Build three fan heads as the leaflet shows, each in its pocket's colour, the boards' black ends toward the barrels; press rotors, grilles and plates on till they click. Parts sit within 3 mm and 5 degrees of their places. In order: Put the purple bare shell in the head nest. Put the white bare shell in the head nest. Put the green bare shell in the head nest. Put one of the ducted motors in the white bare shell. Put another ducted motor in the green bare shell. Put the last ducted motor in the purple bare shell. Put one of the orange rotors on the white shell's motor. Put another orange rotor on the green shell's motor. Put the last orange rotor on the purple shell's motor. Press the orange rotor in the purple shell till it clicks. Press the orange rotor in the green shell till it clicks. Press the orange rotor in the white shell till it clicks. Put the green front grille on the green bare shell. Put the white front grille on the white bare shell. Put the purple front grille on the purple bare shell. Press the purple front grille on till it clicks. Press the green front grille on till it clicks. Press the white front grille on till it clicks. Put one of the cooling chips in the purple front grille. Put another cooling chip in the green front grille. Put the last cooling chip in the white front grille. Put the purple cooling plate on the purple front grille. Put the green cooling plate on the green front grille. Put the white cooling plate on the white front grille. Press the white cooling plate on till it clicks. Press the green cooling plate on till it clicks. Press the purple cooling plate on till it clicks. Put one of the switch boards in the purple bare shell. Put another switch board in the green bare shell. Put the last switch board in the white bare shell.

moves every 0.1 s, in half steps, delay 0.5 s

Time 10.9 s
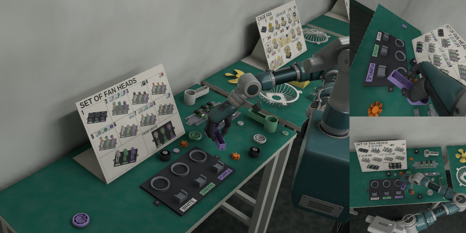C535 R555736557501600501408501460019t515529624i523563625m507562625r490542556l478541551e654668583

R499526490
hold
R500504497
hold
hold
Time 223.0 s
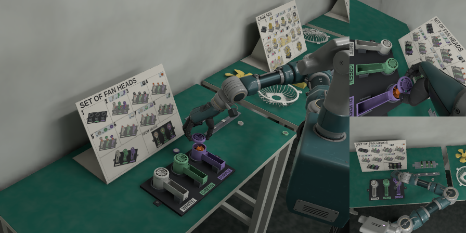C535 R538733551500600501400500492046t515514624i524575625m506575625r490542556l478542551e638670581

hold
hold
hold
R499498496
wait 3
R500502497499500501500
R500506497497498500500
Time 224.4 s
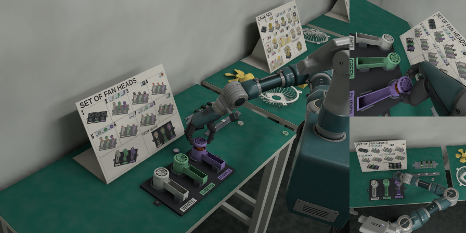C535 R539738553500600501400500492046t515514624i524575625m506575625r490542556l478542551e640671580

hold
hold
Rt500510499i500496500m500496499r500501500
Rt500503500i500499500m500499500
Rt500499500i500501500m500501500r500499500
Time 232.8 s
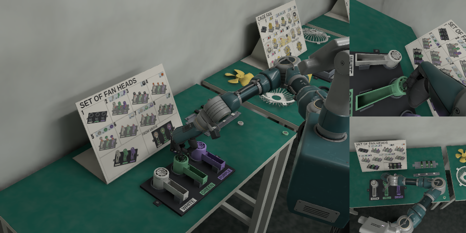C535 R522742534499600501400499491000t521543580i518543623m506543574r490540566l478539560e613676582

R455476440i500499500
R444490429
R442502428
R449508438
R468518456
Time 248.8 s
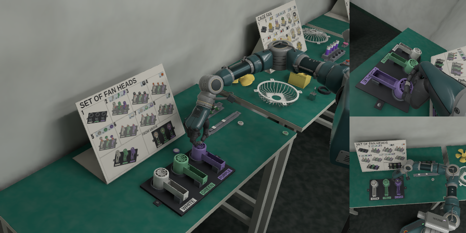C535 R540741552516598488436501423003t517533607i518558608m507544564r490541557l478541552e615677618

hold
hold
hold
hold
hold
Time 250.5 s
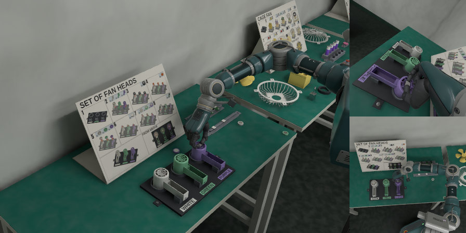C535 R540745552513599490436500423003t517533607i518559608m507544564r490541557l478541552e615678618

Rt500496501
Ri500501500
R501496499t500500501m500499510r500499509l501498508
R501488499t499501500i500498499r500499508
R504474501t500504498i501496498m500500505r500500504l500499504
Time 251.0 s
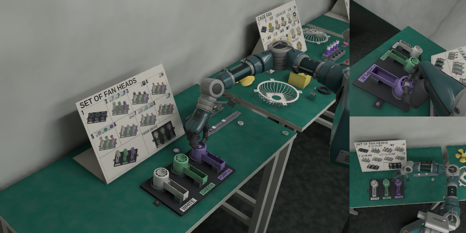C535 R540745552513599490436501423009t518529606i518562608m507544564r490541557l478541552e615678618

R507460507501500501500t500502499i500501500m500501502r500500502l500500502
R513458524503500503500t500501500i499502501l500500501
R524466544503500503500i499502501
R534480568504500504500
R543494584504500504500e568490537
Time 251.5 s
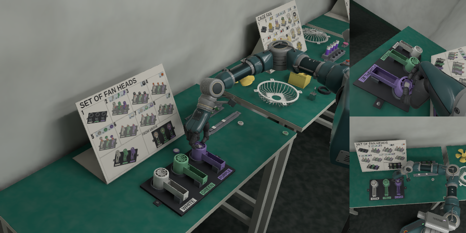C535 R540744553513599490436501423011t517527607i518564608m507543572r490540564l479539558e615677619

R546506592506500506500
R548514596506500506500
R549520598506500506500
R549522598506500506500
R549526595507500504500e571504517
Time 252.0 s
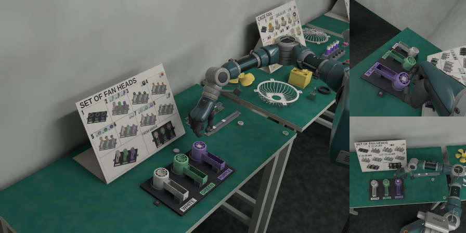C535 R544736562511599492436501423010t517529606i517565608m507544574r491540566l479539560e624674624

R549530595507500504500e566502513
R546532592506500506500e557504509
R542534585506500506500
R535538569504502504500
R525540551504502504500
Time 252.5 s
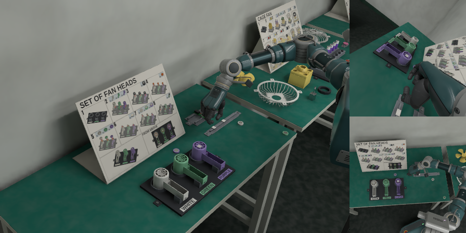C535 R556739587505600496436500423010t517529606i517565608m507544574r491540566l479539560e644675632

R517536531
R508528514
R503518503
hold
hold
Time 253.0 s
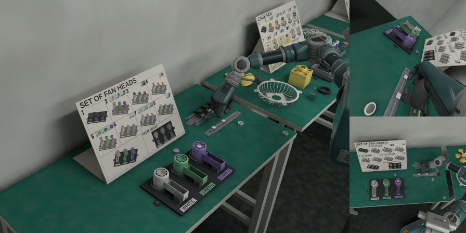C535 R568748610501600500435501424010t517529606i517565608m507544574r491540566l479539560e658676634

hold
hold
hold
hold
hold
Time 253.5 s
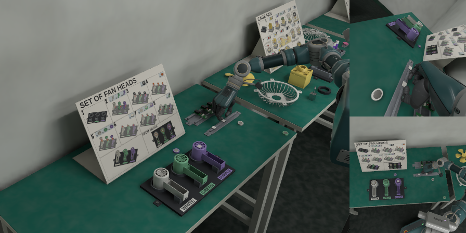C535 R570755615500600501435501424010t517529606i517565608m507544574r491540566l479539560e660678634

R503502497
R504508496500500497500
R503514494
R501518496
R503514497
R501508499
hold
R500500497
hold
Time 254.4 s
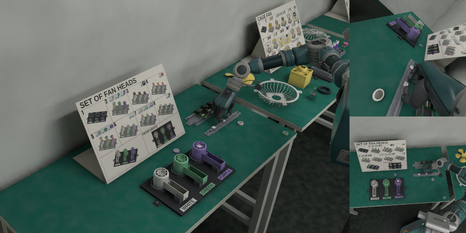C535 R570757614501600501435502424010t517529606i517565608m507544574r491540566l479539560e659679634

hold
Rt500505500i500495500
hold
Ri500495500
Ri500495500
Rt500499500i500499500
Rt501500499i501498498r500500499l500500499
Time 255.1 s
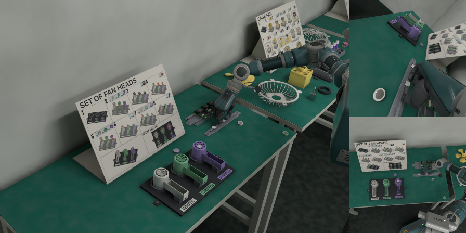C535 R570759614501600501435502424010t517529606i517565608m507544574r491540566l479539560e658680634

Rt501502498i501497497m500500497r500500497l500500497
Rl501500497
R503496497t500503499i500496499m500500497r500500497
R503488497m500500497r500500497l501500498
R500478494m500500497l500500498
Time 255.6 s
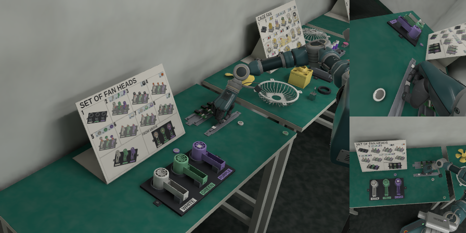C535 R570759614501600501435502424003t517533607i518559609m507544574r491540566l479539560e658680634

R497468492t500503498m500500497r499500497l500500498
R490462482
R483458469499500499500m500500497r500501498l500501498
R476460453497500497500e477486500
R469462440497500497500
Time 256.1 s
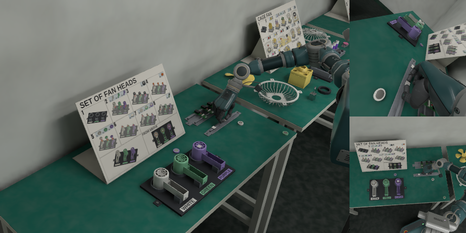C535 R570757614501600501435502424003t518533607i518559608m507544569r491540562l479539556e659679634

R462464428497500497500i501495498r499501499l500501499
R455464418496500496500
R451466411496500496500
R450468406496500493500e428488484
R448470402497500494500e424484480
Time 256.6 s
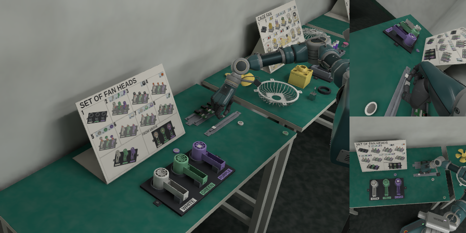C535 R567749609502600500435502424003t518533607i518559608m507544565r490541559l479540553e657677634

R445472402496502496500e421486474
R448474402494502494500
R447474404494500494500
R447478401496500496500
R447482401496500496500e422496453
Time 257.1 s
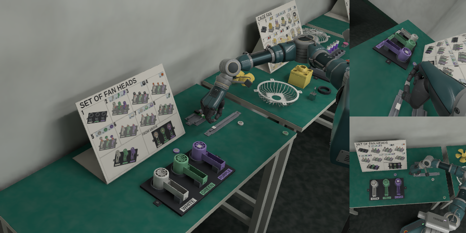C535 R554740586507600497435502424003t518533607i518558609m507544565r490541558l478541552e642675631

R447484401496502496500e421496446
R447488401496502496500e424500440
R448498405496500496500e430504437
R452510412496500496500e437512436
R461524429497502497500e451522445
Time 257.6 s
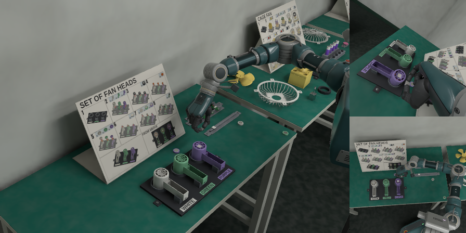C535 R539734561511599493434502425003t518533607i518558609m507544565r490541558l478541552e621672623

R473536450e468528459
R487540473499500499500e483528474
R496532487e490520484
R500520494
hold
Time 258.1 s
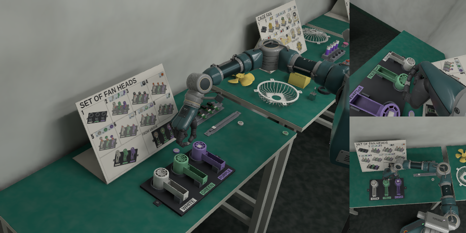C535 R526733538516598489434503425003t518533607i518558609m507544565r490541558l478541552e602672607

hold
hold
R500500500501500504500
R497502500503500506500
R497508500504500507500
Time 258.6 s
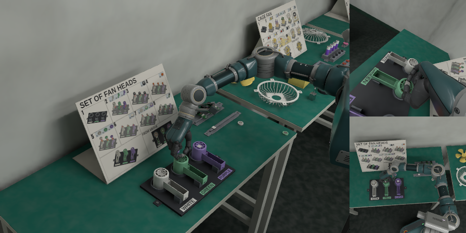C535 R523741533517598488434503425003t518533607i518558609m507544565r490541558l478541552e597677601

R499514499504500504500
R501516499503500503500
R501512499
R503506497
Rt499503498i501495497r500501499
hold
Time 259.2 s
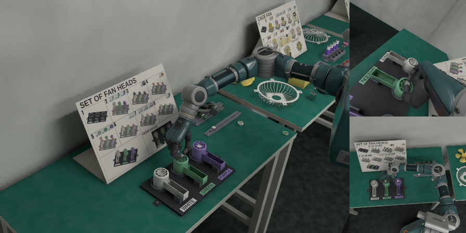C535 R522742533514598490434502425003t518533607i518558609m507544565r490541558l478541552e597677601

hold
hold
hold
R501502499
hold
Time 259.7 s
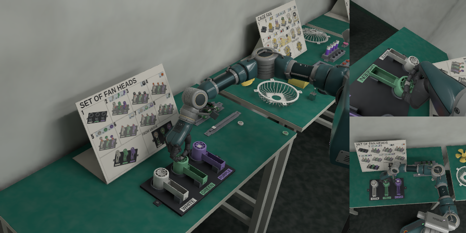C535 R522745533512599491434501425003t518533607i518558608m507544565r490542558l478541552e597678601

hold
Rt500501499i501497499
Rt500499500i500499500
Ri500501500
Rt500498500i500502500
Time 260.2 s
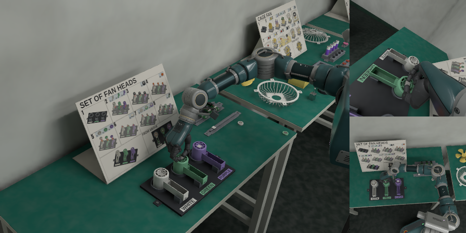C535 R522745533512599491434501425003t517533607i518559608m507544565r490542557l478541552e597678601

Rt500497500i499503500
Rt500496501i499504500
Rt500495501i499505500
Ri500505501
R501496496t500496501i500504501
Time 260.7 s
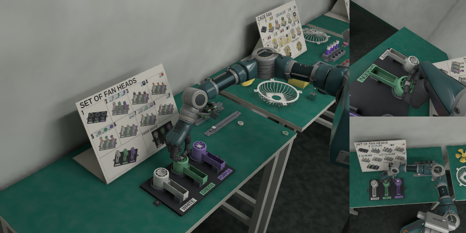C535 R522745533512599491434501425004t517533606i519558608m507544565r490542557l478541552e597679601

R503488497i500502501
R503476500
R504462507t500501499i500499499m499499509r500498509l501498507
R513458521501500501500t500504498i500496498m499499508r500498508
R525462540503500503500t500503500i500499500m500500507r500499507e527474535
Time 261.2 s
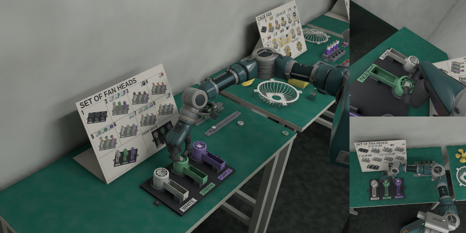C535 R522745533512599491434502425010t518529606i518563607m507544565r490542557l478541552e597679601

R535474561504500504500t500501500i500499500r500500502e544478550
R543486578504498504500t500501500i500501500e558486558
R548498588504498504500e563498558
R550506594504498504500e570506557
R550514594504500504500e576510554
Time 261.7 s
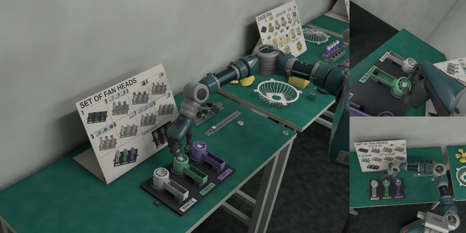C535 R523738535512599491434502425011t518527606i518564607m506543572r490540564l479539558e599675604

R552518595506500506500e576508548
R553522594506498506500e576510543
R552522592504498504500e576512537
R552526592504500504500e573512531
R549528592504500504500e571514526
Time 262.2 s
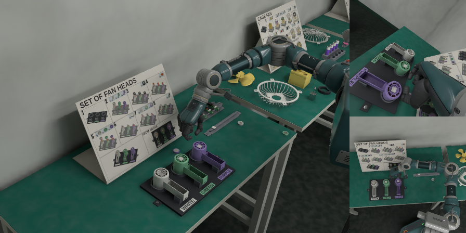C535 R534736556508600495435501424009t518530606i518564607m507543574r490540566l479539559e614672618

R548532588504500504500e565514520
R542534579504500504500e557516514
R535538564504500504500e544512510
R525540545
R515536527501498501500
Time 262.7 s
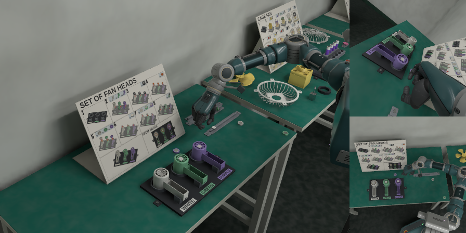C535 R547741580503600498435501424009t518530606i518564607m507543574r490540566l479539559e634674629

R507530513
R504520504503500500500
hold
hold
hold
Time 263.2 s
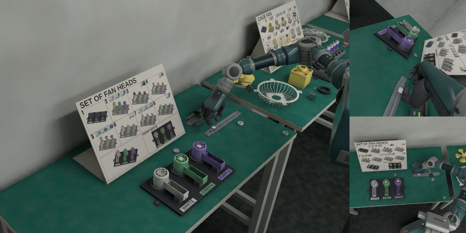C535 R557751599500600501435501424009t518530606i518564607m507543574r490540566l479539559e647678632

hold
R503504494
R504508493499502499500
R504514493
R501514496
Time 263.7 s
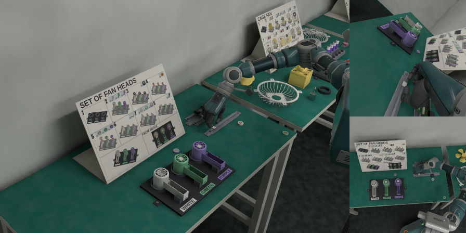C535 R558755601500600502435501424009t518530606i518564607m507543574r490540566l479539559e648679632

R500514497
R501510499
hold
hold
R500498497
hold
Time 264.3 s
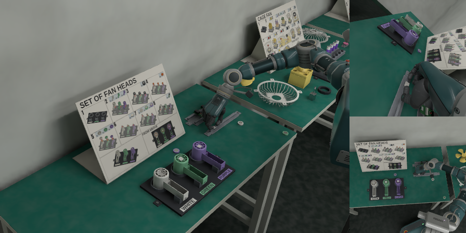C535 R559758601500600501435501424009t518530606i518564607m507543574r490540566l479539559e647680632

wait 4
R500498497
hold
hold
hold
Rt500504501i500496501
hold
Rt500504500i500495500
Ri501495500
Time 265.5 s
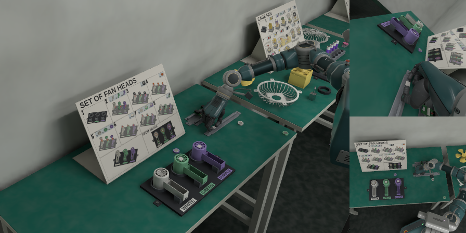C535 R558759601500600501435501424009t518530606i518564607m507543574r490540566l479539559e647681632

Rt500502500i501495500
Rt500499499i500498499
R503500497t500502497i500497497m500500497r500500498l500500498
Rr500500497
R503494497t501505498i501496498m500500497r500500497l501500497
R500488497t501503499m500500497r500500497
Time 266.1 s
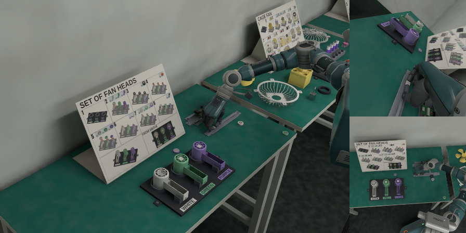C535 R558759601500600501435501424003t518533607i518560608m507543574r490540566l479539559e647681632

R499478496t500503499m500500497r500500497l501500498
R497470492m500500497r500500497l500500498
R493462482499500499500
R485460470t500504498m500500497r500501498l500501498
R476462456499500499500e473482496
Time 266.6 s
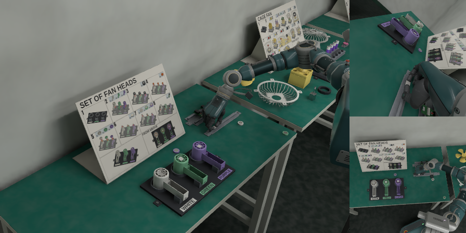C535 R559758601500600501435501424003t518533606i518559608m507543571r490540563l479539557e647681632

R469462443497500497500
R464464432m500501499r500501499l500501499
R457466422496498496500
R452468415496500496500
R448470408496500496500e425488470
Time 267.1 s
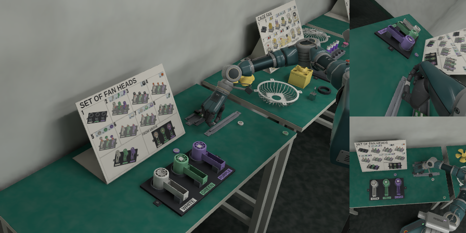C535 R556751597501600501435501424003t518533607i519559608m507544566r490540559l479540553e646679632

R447472406496500496500
R445472405496500496500
R448474405496500496500
R448474405497500497500e422490447
R448478405497500497500e427490443
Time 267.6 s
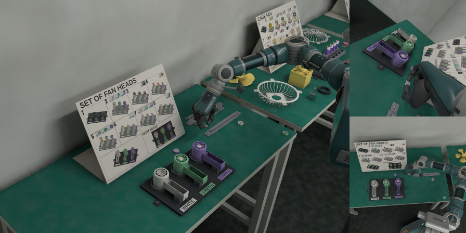C535 R546743581504600498435501424003t518533607i519559608m507544565r490541558l478541552e633676628

R447480404496500496500e424494435
R447482404496500496500
R445484405496500496500
R445486405496500496500
R447494404496500496500e440508411
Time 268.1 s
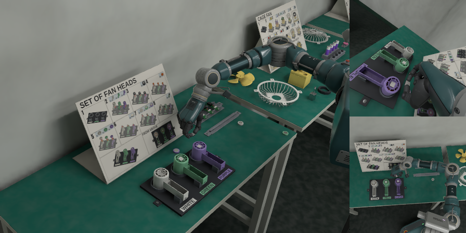C535 R531736555508600494435501424003t518533607i519559608m507544565r490541558l478541552e613673617

R450500406497500497500e444510406
R452512415497502497500e452516406
R464526432497502497500
R475536455
R487538476499500501500
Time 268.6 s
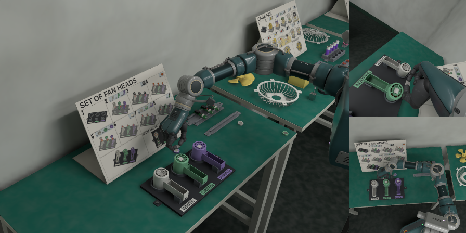C535 R518732533513599491435501424003t518533607i519559608m507544565r490541558l478541552e595673599

R494530489
R500520497
R501508499
hold
hold
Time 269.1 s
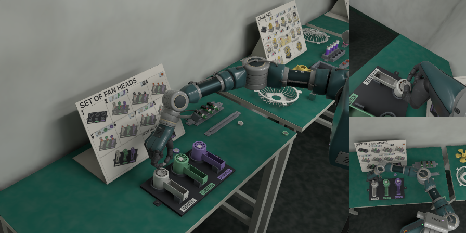C535 R506737513516598489435502424003t518533607i519559608m507544565r490541558l478541552e584677578

R501502499501500501500
R499506501503498503500
R500512500
R500514500500500503500
R501514499
R503510500
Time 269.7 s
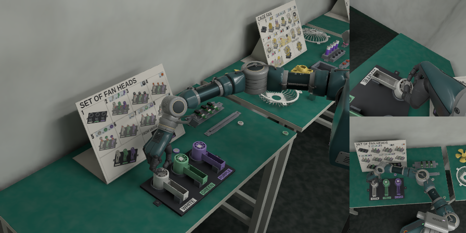C535 R506741513515598488435501424003t518533607i519559608m507544565r490541558l478541552e584680576

hold
hold
hold
hold
hold
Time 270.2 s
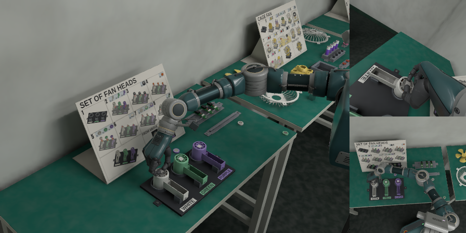C535 R505744513513599489435500424003t518533607i519559608m507544565r490541558l478541552e584682575

R503500500
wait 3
Rt500502499i500498499
Rt500500501i500499500
Rt500499500i500501500
Rt500498500i500502500
Rt500497500i500503500
Rt500496500i500503500
Rt499490500i499509500m500499504r500500502l500499502
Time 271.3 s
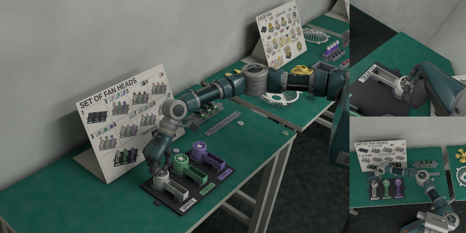C535 R505744513513599489435500424003t518533607i518559608m507544565r490541558l478541552e584683576

Rt499490500m500500506r500498503l501498503
Rt499491500m500500506r500497504l500499505
Rm500500505r500498503l500499504
R503496500r500500502l500500504
R504488501t499500500m500500502r500502504
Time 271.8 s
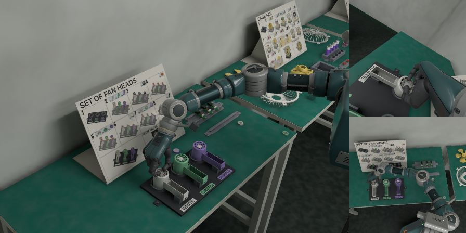C535 R505744513513599489435500424008t518530606i518562608m507544565r490541558l478541552e584683576

R506478511501500501500t500503500i500497499r500501502l500500501
R510474527503500503500t500507499i500493497m500500497r500501499l500500498e507480527
R514472540504500504500t501503500i500501500m500500501r500500501l501500500e508474537
R515472547504500504500
R514478542503500503500l500500501
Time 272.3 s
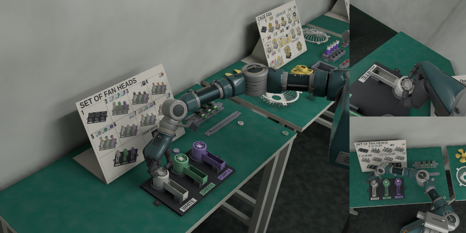C535 R505744513513599489435500424022t517519606i517570608m507544573r490539563l478539558e584683576

R510484530
R507492516501500501500
hold
R503498500
hold
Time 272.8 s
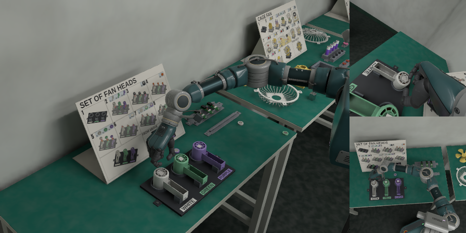C535 R507739520511599491435500424016t517524606i517567607m507544573r490540565l479539559e587677584

hold
Rt504502501i499503502m500500501
Rt525516503i499521508m499499515r500499505l500500501
Rt543534496i501548505m497529545r498509535l500499513
Rt543551482i505557494m497582542r494552553l493521540
Rt521557470i510547482m499600511r493596528l483565536
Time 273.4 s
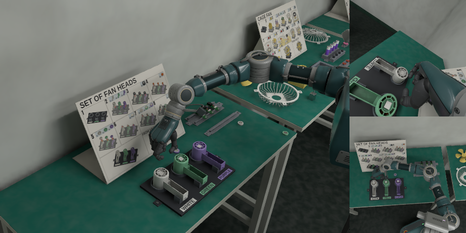C535 R509736526510599492435500424018t517523606i517570608m507544574r490540566l478539559e589676589

Rt494548470i509524484m501572484r495586498l479577512
Rt487529481i505509491m501529483r498546482l488557486
Rt494510492i500499501m500506495l497521486
Rt498493505i494477519m499478513r500494504
Rt493478513i491445529m499431515r502457516l503481512
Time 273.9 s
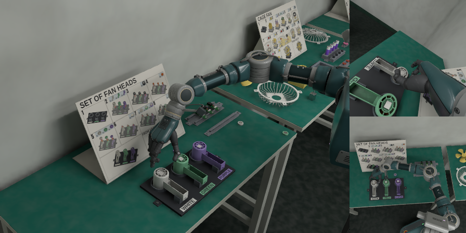C535 R509736526510599492435500424033t568565598i520627611m503600627r486570617l476548592e589676589

Rt482464513i492421521m502405481r506415497l511439510
Rt471457502i497436507m503428454r507418460l517424480
Rt473466494i500465498m503469457r504453452l513448458
Rt481477494i501489498l509483464
Ri500496499m500499494
